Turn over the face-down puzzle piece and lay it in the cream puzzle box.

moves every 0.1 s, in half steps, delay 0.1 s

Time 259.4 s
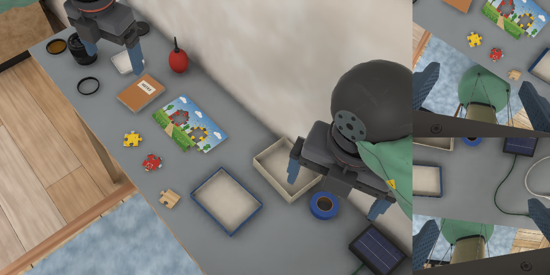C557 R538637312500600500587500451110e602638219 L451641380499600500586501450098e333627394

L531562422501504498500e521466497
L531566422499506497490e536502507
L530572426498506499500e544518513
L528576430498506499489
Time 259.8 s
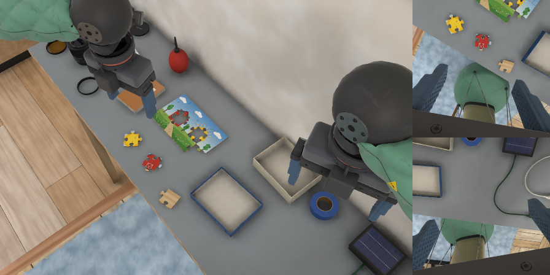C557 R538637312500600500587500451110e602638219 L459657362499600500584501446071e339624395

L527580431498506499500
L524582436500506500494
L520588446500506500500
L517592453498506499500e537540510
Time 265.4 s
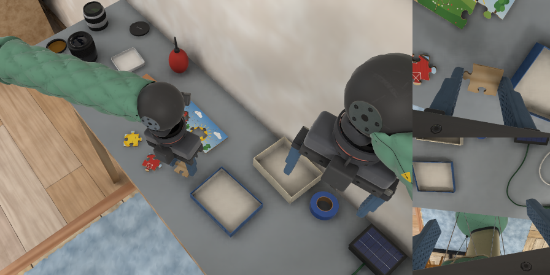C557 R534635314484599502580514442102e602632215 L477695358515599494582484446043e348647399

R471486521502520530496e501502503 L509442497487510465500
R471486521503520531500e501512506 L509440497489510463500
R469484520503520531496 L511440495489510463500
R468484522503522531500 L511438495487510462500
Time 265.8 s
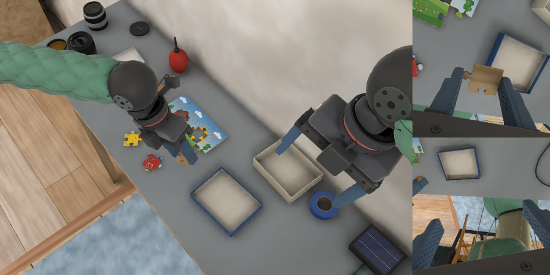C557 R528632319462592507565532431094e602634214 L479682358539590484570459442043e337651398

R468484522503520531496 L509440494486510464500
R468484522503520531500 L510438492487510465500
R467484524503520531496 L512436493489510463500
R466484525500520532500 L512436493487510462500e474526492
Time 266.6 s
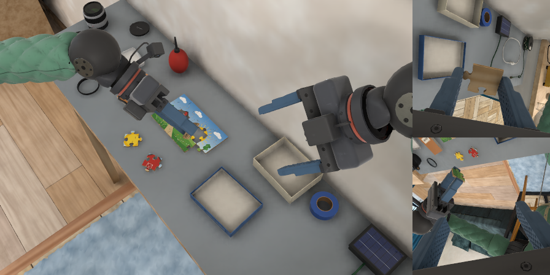C557 R515624330431567527521554419078e603640212 L485654355574554461529421446043e325663394

R467482528503520531496 L512434493489510463500
R465482530503522531500 L512434493487510462500
R465482530503522531496 L513436495487510462500
R465482530503520531500 L512436493486512464500e534558499
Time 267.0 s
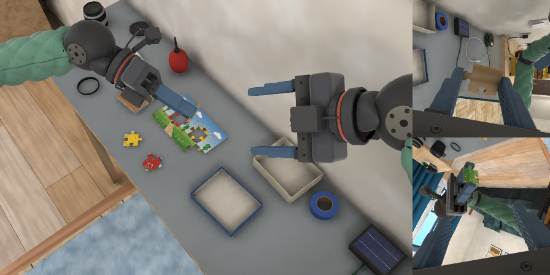C557 R509620337423549539495558419070e603643211 L487640355582529451503412452043e327673393

R465482530502520533496 L513434492486512464500
R464482531502520533500 L513434492487510462500
R465482530503520531496 L512436493489510463500
R467484528503520528500e499502516 L510440492487510465500
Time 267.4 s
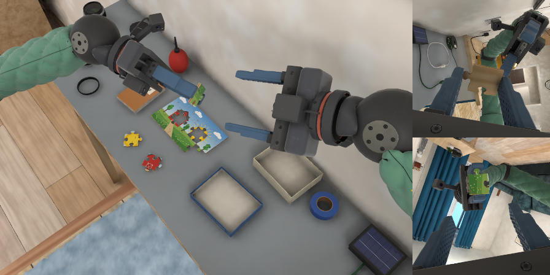C557 R502616344420530552470555422062e603646213 L490625354582503443476411461043e336687392

R472488524503516524496e500500514 L509448494490510469500
R476488518504514519500 L506458494492508476500
R484494513503510514496 L503472495494506484500
R489496505 L501484496495502489500
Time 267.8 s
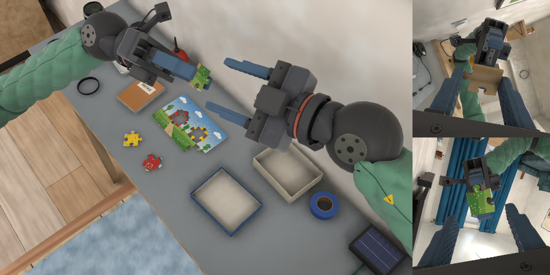C557 R497614348422517560455551427054e603645214 L492616353578485439459415468043e346698390

R494498501501502503500 L498496499498500496500
L498500499
hold
hold
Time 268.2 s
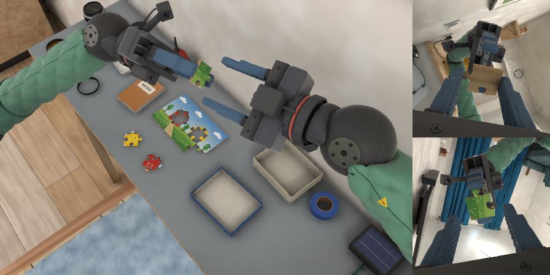C557 R497613348422516561453550427054e603645214 L492616353578483439457415469043e347699390

hold
R496502499
R493502500
hold
R496502499
hold
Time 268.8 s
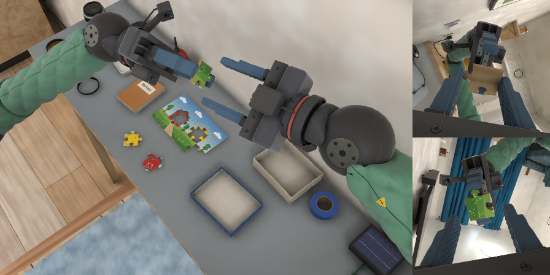C557 R496614348422516561453550427054e603645214 L492615353578483439457415469043e348699390

hold
R488502507
R480504515
R476504518
R477504516
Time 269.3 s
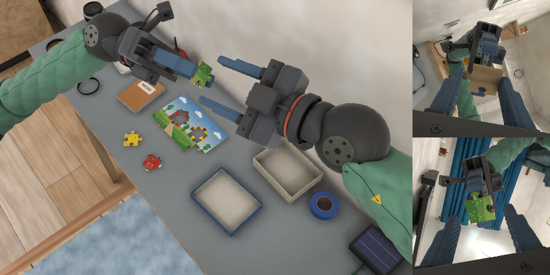C557 R494614351422516561454550427054e603645218 L492615353578483439457415469043e347699390

R483502510
R487502505 L497500498
hold
hold
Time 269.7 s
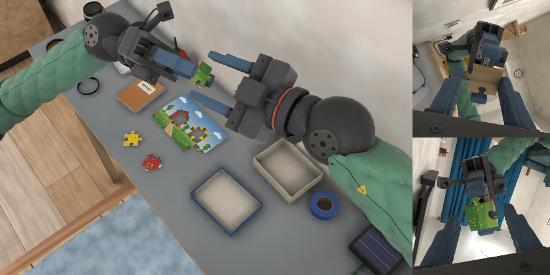C557 R491615353422516561453550427054e603644221 L492615353578483439457415469043e348699390

hold
R497502501498500499478
hold
hold
hold
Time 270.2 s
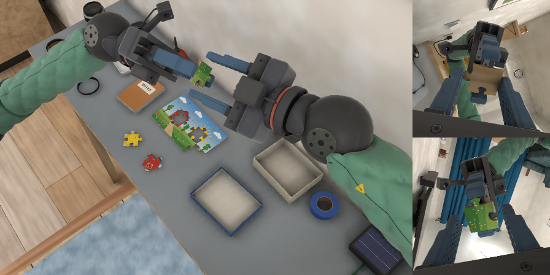C557 R491615353422517561454550427036e603644221 L492615353578483439457415469044e347699390

R497500498
hold
R497500498501500498496
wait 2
L497502501500500500518
hold
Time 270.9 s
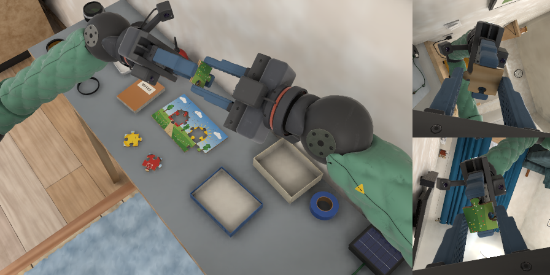C557 R491615353423517561454550427036e603643221 L492615353578483439457415469043e348699390

hold
L497500498
R499506497499498497500 L487502505
R506514494497494491500 L467506521
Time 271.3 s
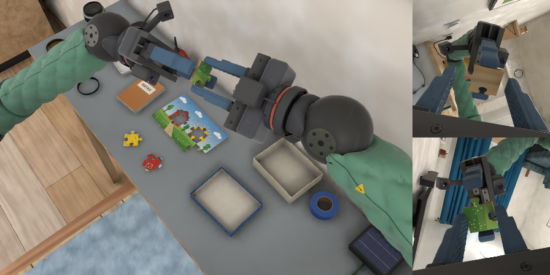C557 R492616352422519560456551426036e603644221 L491616354578483439457415469061e347699389

R510522492495490479500 L448512537e462514491
R514528493492488473500e497486515 L439514544e456514490
R519534493491486470500 L442512540e462514489
R526538493491486467500 L450510534
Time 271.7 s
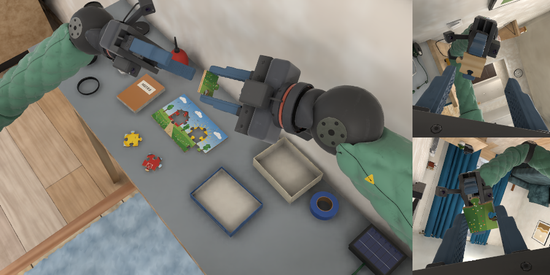C557 R495621351422534552470553421036e602642221 L480618362578483439457415469061e337703387

R529544496491486467500 L469506520
R533548498491486467500 L486504510
R535552502491486467500
R535556502491484467500
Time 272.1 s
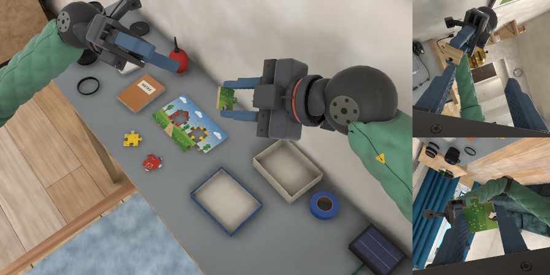C557 R503631351428555541492552415036e602640224 L477619365578483439457415469061e334704386

R537558503489484466500e494482530 L497500498
R537560503490486464500
R538562504492486466500
R538566504491486467500
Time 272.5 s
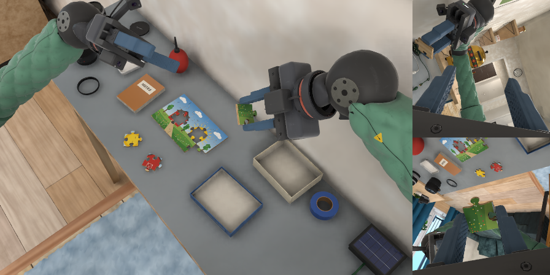C557 R511643352439574529513546412036e601638228 L476619365578483439457415469061e333704385

R540568508491486467500
R539568507491486467500e491486535
R535570505491486467500
R535570505492486466500
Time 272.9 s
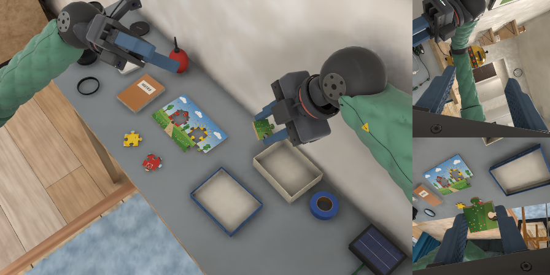C557 R520660354458589517535532412036e600636234 L477619365578483439457415469061e334704385

R533574505492484466500
R533574505492484466500
R528576505489486466500e488494543
R525574502489486466500e487494544
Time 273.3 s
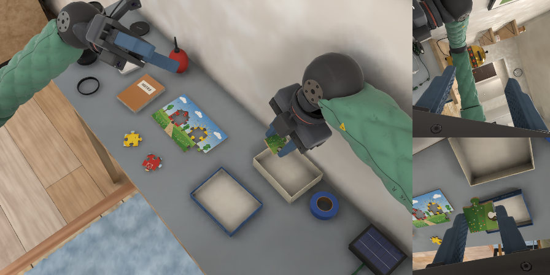C557 R527676355480598506550516415036e598636240 L477619365578483439457415469061e333704386

R521568502492486468500e489496538
R516564498493488471500
R511552498496492478500
R506542499497494486500
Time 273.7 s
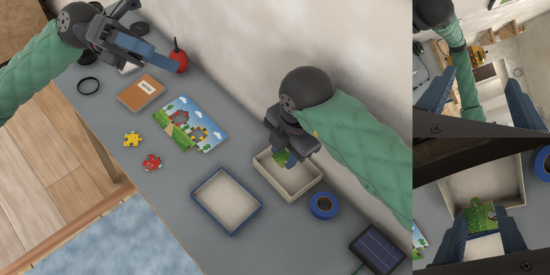C557 R531688355498600501559502419036e596636246 L476619365578483439457415469061e333704385

R501528498497496493500
R501512498499498497500
hold
hold
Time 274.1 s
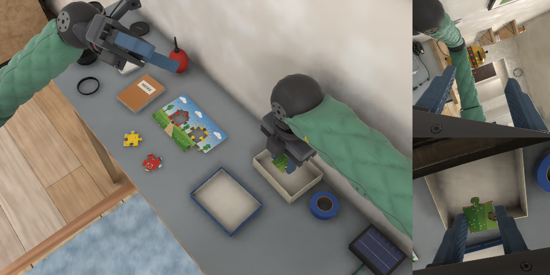C557 R531691355500600500560500420036e596637247 L476619365578483439457415469061e333704385

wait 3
L502502497
R499500497
L499500497
hold
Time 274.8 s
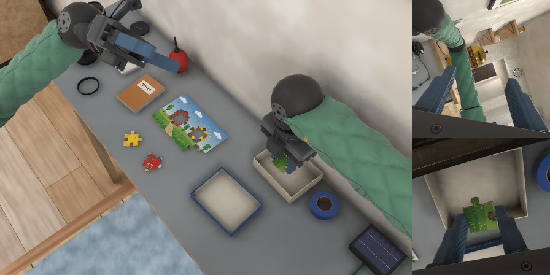C557 R531691355500600500560500420036e596637247 L477619365578483439457415469061e334704386

hold
R499518497
R499538497
R499550497
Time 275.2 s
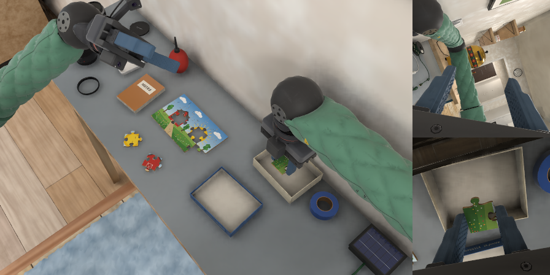C557 R531695355500600500560500420036e596638247 L477619365578483439457415469061e334704386

R500548500
R500542500
R499534497e497510508
R499524497
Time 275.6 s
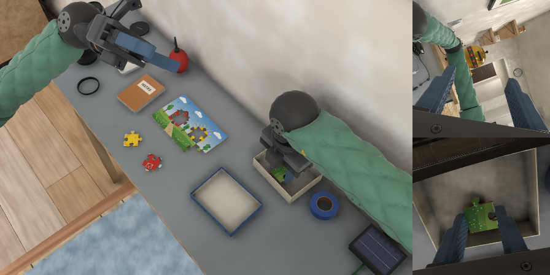C557 R531704355500600500560500420036e597642247 L477619365578483439457415469061e334704386

R498514499
R498508499
hold
hold
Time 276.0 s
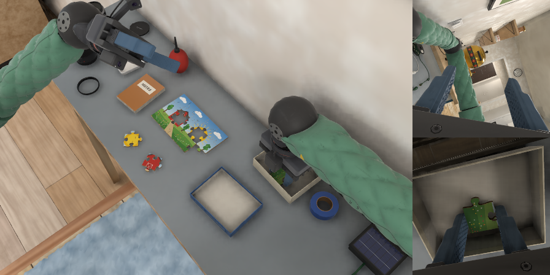C557 R531705355500600500560500420036e597643247 L477619365578483439457415469061e334704386

R499502497500500500515
hold
hold
hold
R500496500
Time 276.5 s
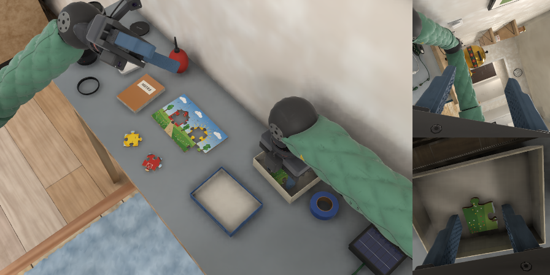C557 R531705355500600500560500420051e597643247 L477619365578483439457415469061e334704386

R498472499
R497444498
R493422493
R488408489
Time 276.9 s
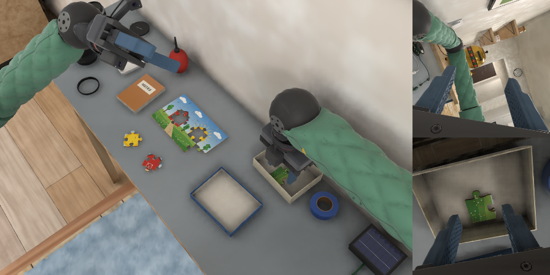C557 R530695355500600500560500420051e596639247 L477619365578483439457415469061e334704386

R481406485e493452503
R476418482
R473434479
R476456479
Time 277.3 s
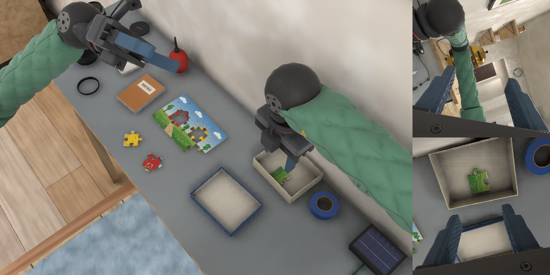C557 R526677351500600500560500420051e595630246 L477619365578483439457415469061e334704386

R486478486
R494494494
hold
hold
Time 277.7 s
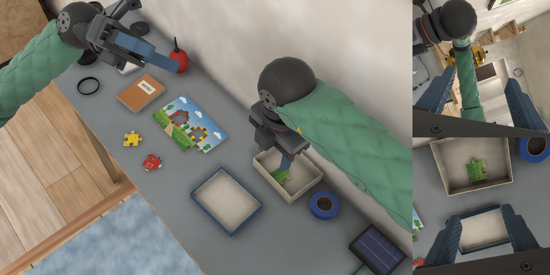C557 R524674350500600500560500420051e595629246 L477619365578483439457415469061e334704386

hold
hold
hold
hold
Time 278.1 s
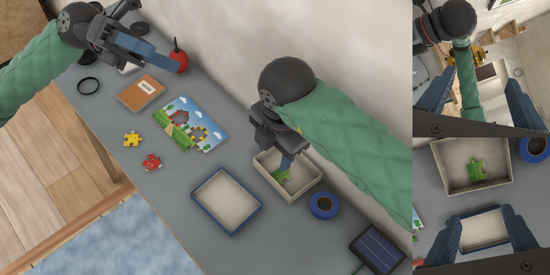C557 R524674350500600500560500420051e595629246 L477619365578483439457415469061e334704386

hold
hold
hold
hold
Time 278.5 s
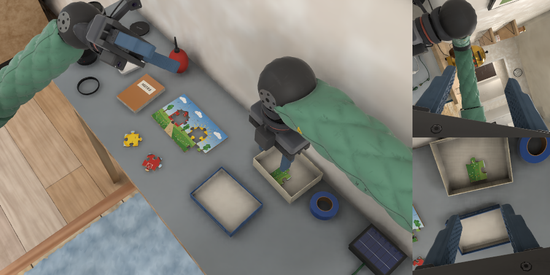C557 R524674350500600500560500420051e595629246 L477619365578483439457415469061e334704386

done
